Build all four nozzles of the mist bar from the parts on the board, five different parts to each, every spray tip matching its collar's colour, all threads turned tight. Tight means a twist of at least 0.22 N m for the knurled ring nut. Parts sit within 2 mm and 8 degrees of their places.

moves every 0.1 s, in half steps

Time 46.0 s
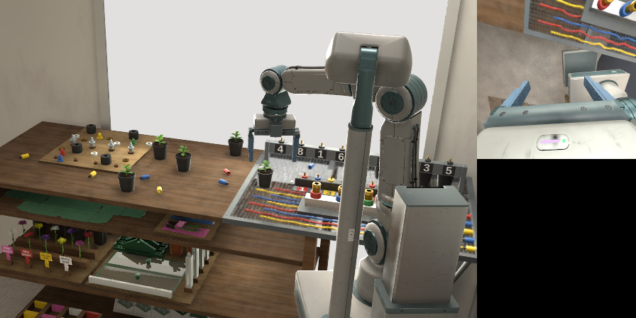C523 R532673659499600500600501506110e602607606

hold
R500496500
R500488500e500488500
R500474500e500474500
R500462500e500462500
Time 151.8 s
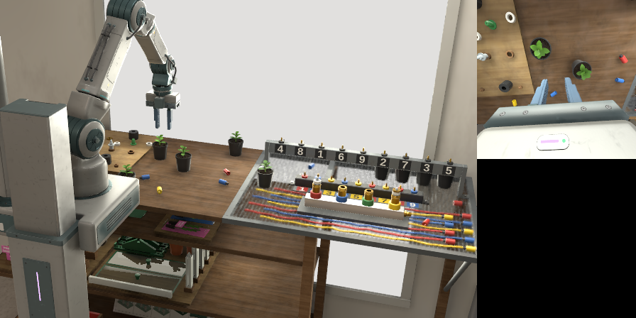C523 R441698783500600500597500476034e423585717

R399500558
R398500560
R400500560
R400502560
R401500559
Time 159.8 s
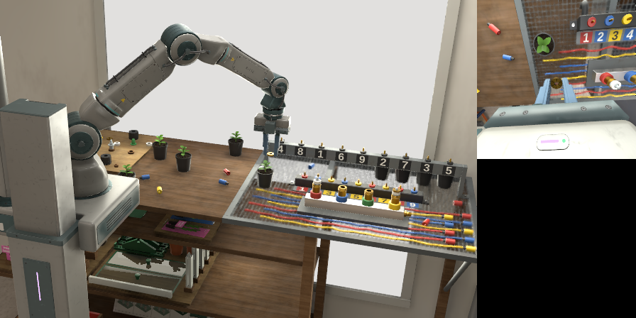C523 R538697727500600500597500476023e466601691

R600502440
R599502441
R599502443
R599504443
R595508446
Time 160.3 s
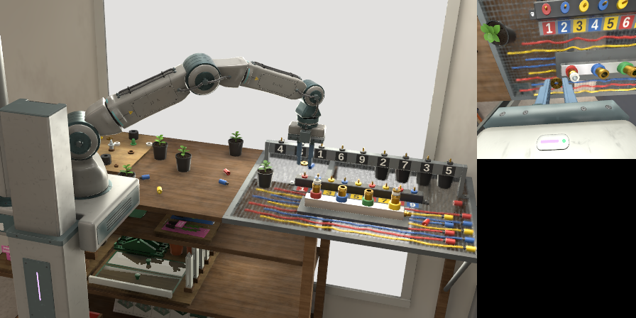C523 R564698712500600500597500477023e480620686

R569520458
R542526475
R517516489
R505506498
hold
hold
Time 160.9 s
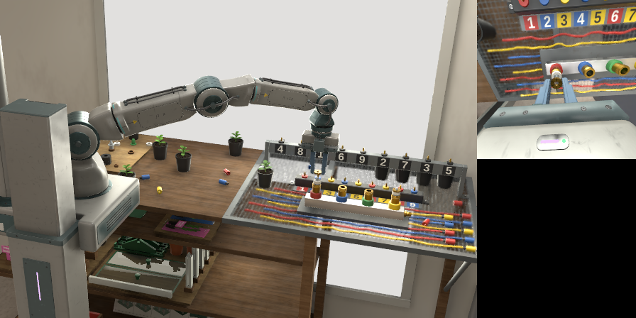C523 R572702707500600500597500477023e487636685

hold
hold
R502512501
R501528503
R501536503
R500528500
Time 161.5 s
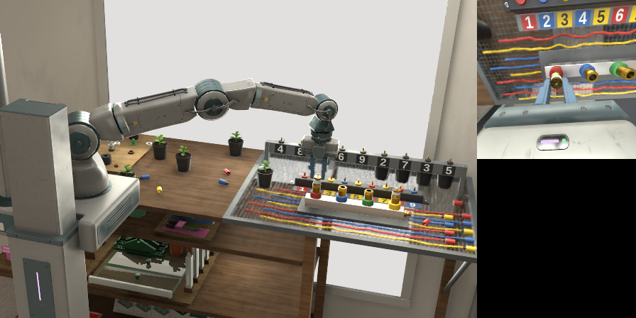C523 R572708707500600500597500477023e487638685

R500516500
hold
hold
R500504500499500502511
hold
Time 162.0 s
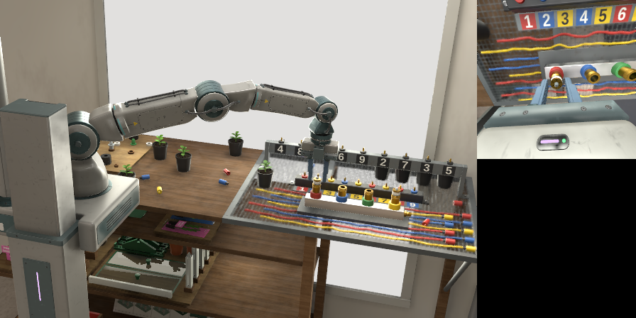C523 R572709707500600500597500477034e488640685

hold
hold
hold
hold
R500478500
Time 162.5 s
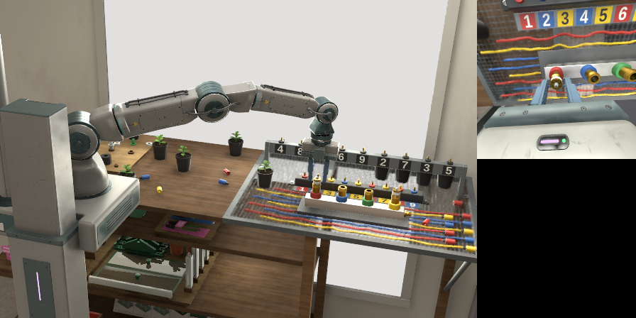C523 R572709707500600500597500477034e488640685

R495458502
R469450514
R440456524
R417466533
R402482538501500498493
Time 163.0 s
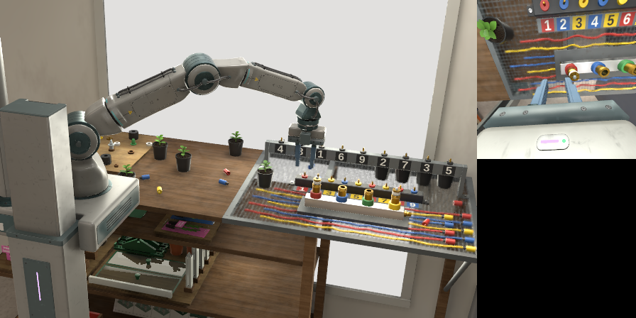C523 R559699712500600500597500476034e480620685

R394496541
R390500542
R390500542e447434505
R392500542e447442505
R393500541e446448512
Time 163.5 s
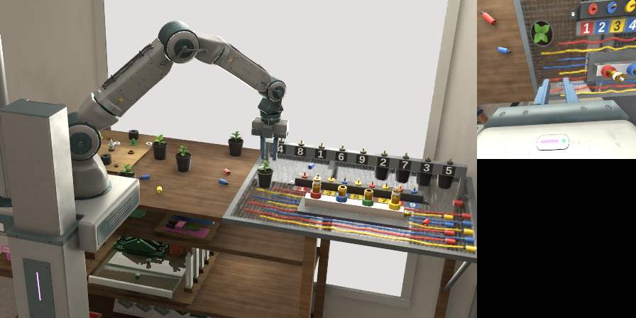C523 R531698723501600500597499476027e465598687

R394498543
R394498543
R394500543
R394500541
R394500543
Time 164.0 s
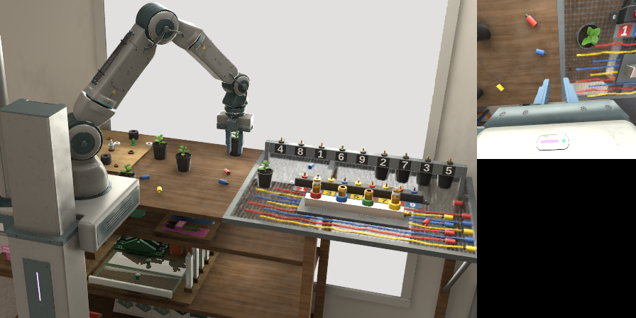C523 R505698733501600500597499476027e450587691

R392498542
R392500542
R394500541
R394500541
R394498541
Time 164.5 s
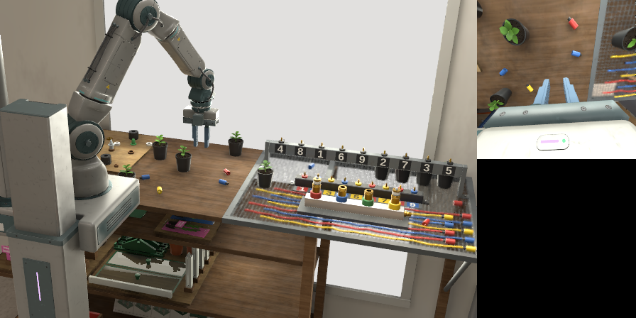C523 R475699745501600500597499476027e436580696

R394498543
R394500543
R394500543
R394500541
R394500541
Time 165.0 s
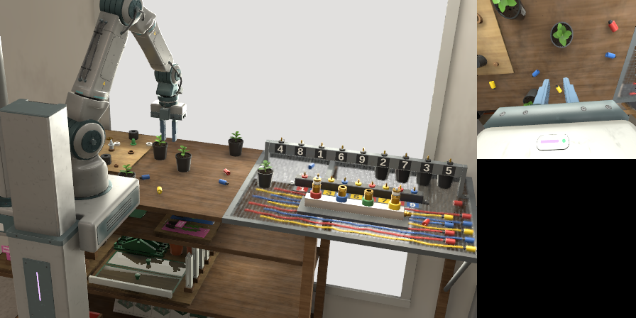C523 R449699755500600499597499476027e424577700

R394500543
R394500543
R394500541e471500521
R394500541e473502522
R394500541502500501500
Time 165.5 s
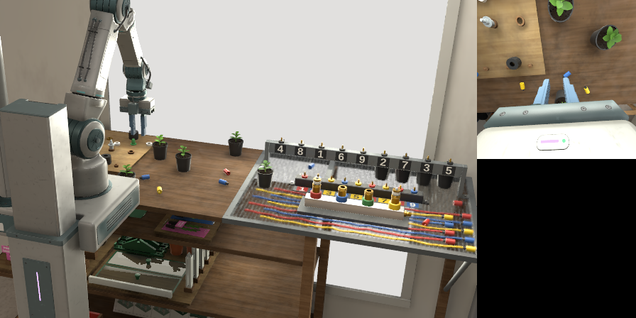C523 R419699767500600499597500476027e415577706

R394500543
R394500543
R394500541
R394500541
R394500541
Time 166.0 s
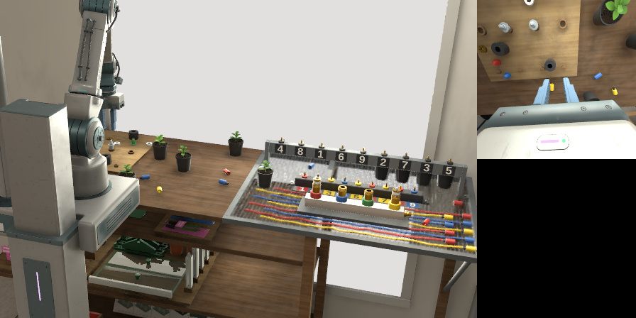C523 R394698776500600500597500476027e405580714

R394500543
R394502543
R394506541
R394510541
R397522540
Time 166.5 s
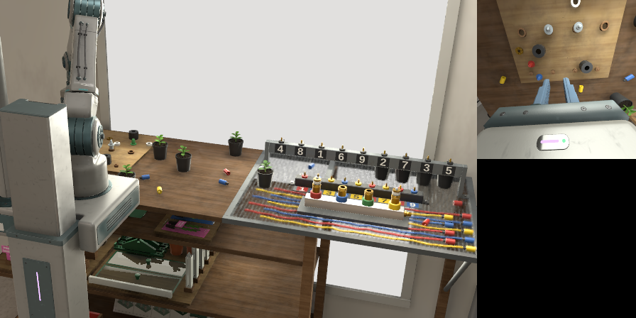C523 R363700788500600500597500476027e393586725

R402538540
R417560533
R435578525e460560553
R460576515e472552545
R482562508e484538530
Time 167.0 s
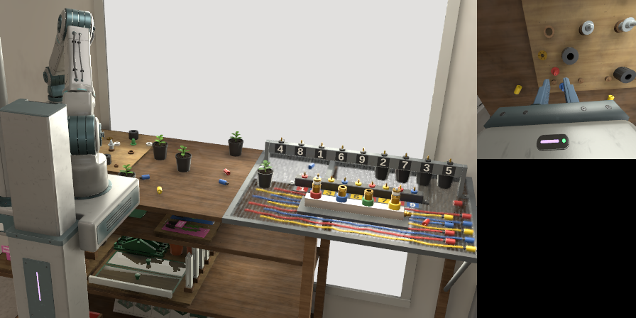C523 R345716795500600499597500476027e381600738

R495536502
hold
hold
R501500498
hold
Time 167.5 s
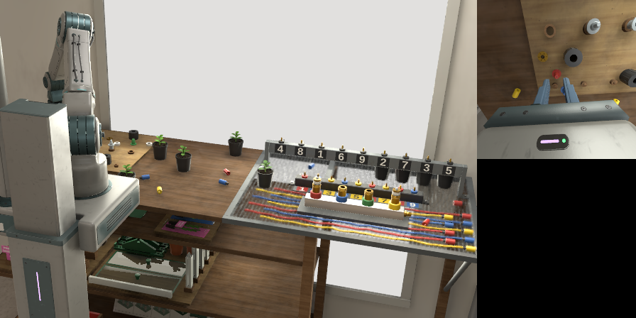C523 R345720795500600500597500476027e380603740

R500504500
R502514501
R502530501
R503544499
R503546499
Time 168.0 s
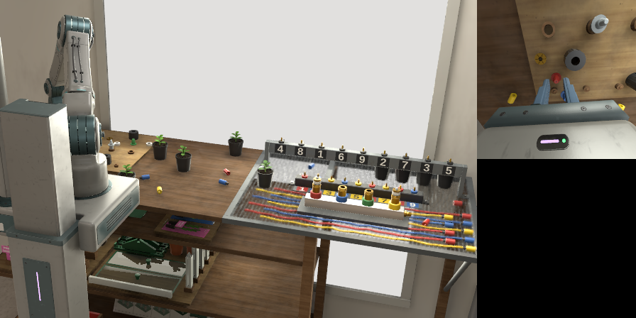C523 R345727795500600500597500476027e379606742

R500536500
R500524500
hold
hold
hold
R501500498500500500482
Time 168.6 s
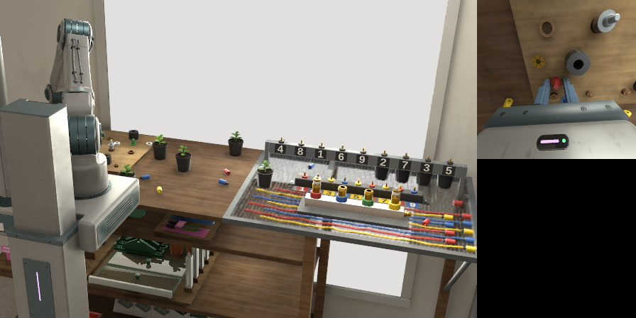C523 R346731795500600500597500476027e378609744

hold
R500500500
hold
hold
R500500500500500500495
R500500500500500500504
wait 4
R500486500
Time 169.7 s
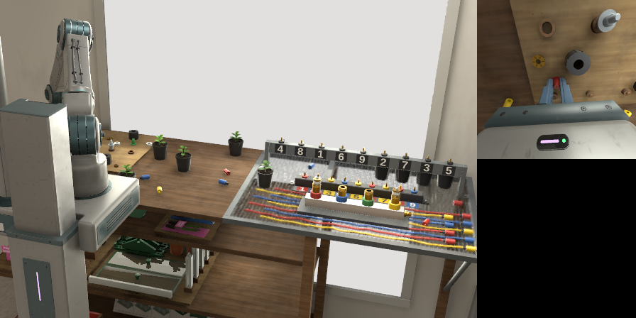C523 R345731795500600500597500476013e378609744

R500468500
R500440500
R504418500
R515402495
R530396490
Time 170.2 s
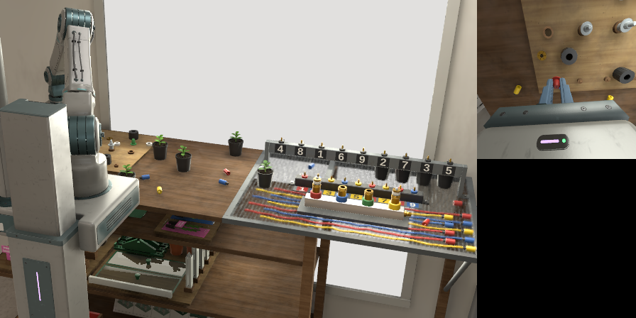C523 R347712795500600500597500476013e382600738

R550406481
R571424471
R590448466
R600466461
R606484459
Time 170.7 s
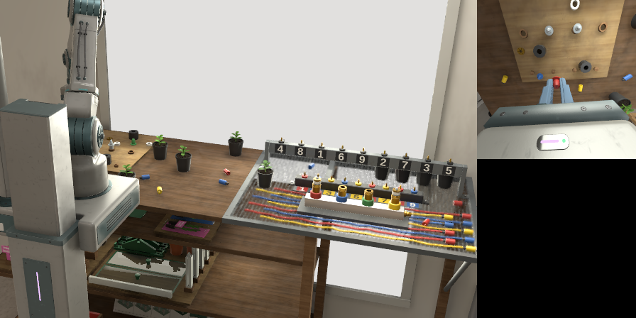C523 R366697787499600500597501476013e393585724

R606494459
R606500459e548476463
R606500459e548480463
R606500457
R606500457
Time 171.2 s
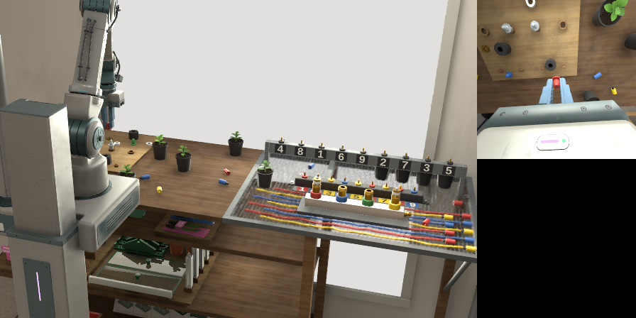C523 R396696775500600500597500476013e406579713

R606498459
R607498459
R606500457
R606500457
R606500457
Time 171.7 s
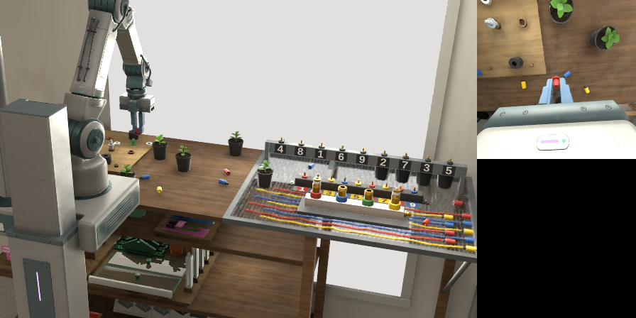C523 R421696766500600500597500476013e414576704

R606500459
R606500459
R606500459
R606500459
R606500459
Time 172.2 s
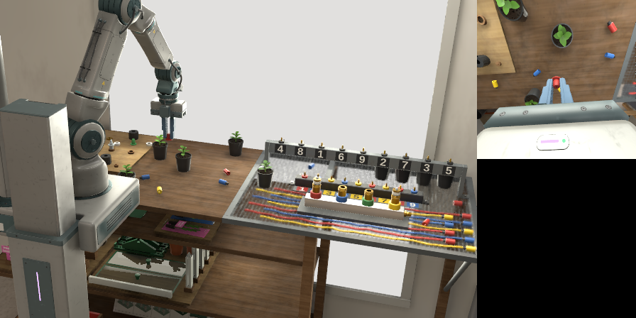C523 R449696755500600500597500476013e423576699

R606500457
R606500457
R606500459
R606500459
R606500457
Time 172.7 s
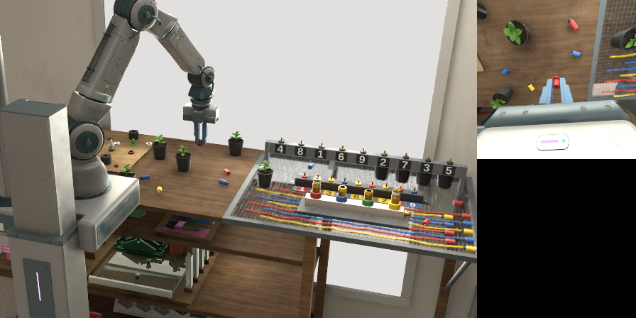C523 R480696743500600500597500476013e435579695

R606500459
R606502459
R606502459498500499500
R606500457e558532482
R606500459500500500500
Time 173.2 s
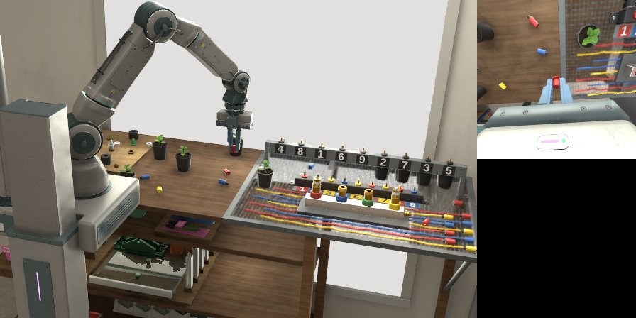C523 R508696732500600500597500476013e449586692

R606500457
R606500459
R606502459
R606502459
R606502457
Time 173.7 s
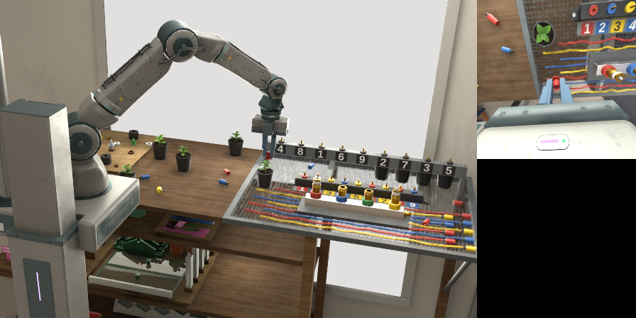C523 R536696721499600500597501476013e464598687

R606500459
R606500459
R604502458
R600504461
R595506463
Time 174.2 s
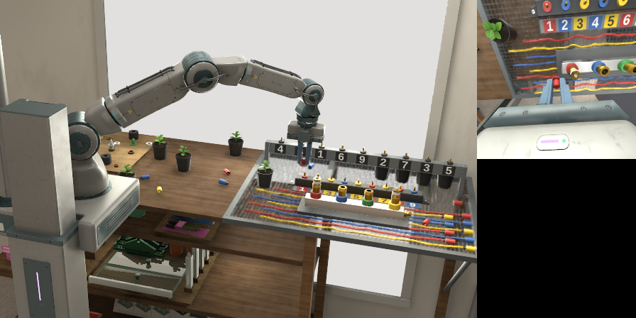C523 R563697711499600500597501477013e480618685

R575514473
R549524482
R524518492
R508506497
hold
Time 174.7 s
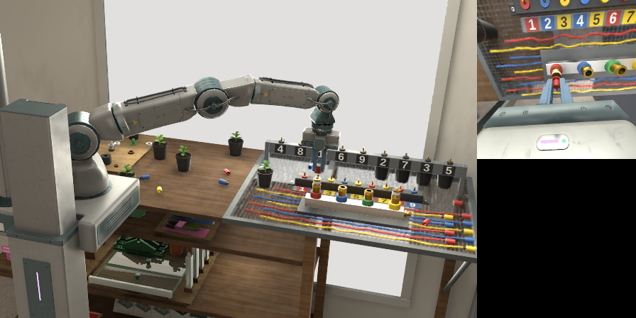C523 R572700707500600500597500477013e487637685

hold
R500514500
R499528502
R500532500
R500526500
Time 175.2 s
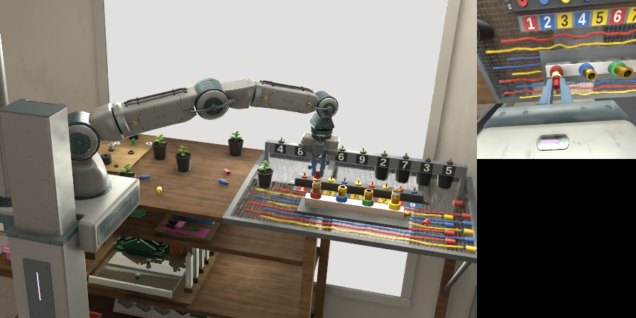C523 R572705707500600500597500477013e487638685

R500516500
hold
hold
R500500500
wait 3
R500502500500500500514
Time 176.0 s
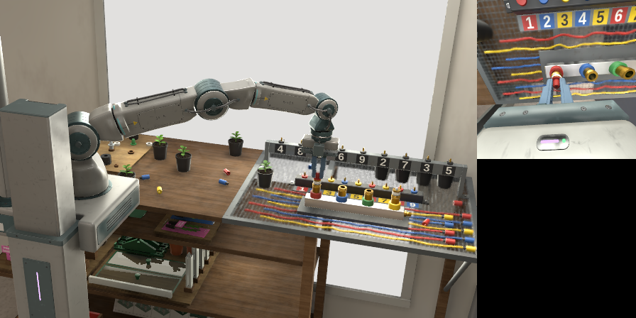C523 R572706707500600500597500477013e487638685

hold
hold
R500498500
hold
hold
